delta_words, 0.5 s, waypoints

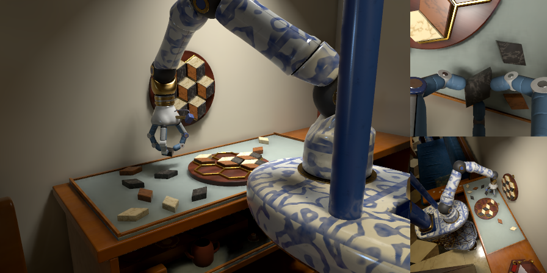R -126 310 1007, -1 100 0, -89 -1 -46, 37, tips 0 -28 133, 22 13 132, -22 14 132. Base. Camera 374, -1 25 97, 100 3 0

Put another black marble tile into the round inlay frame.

R right 107 up 2 away 6 cw 15 close 14t500504499i497497498m503497498 B500500500
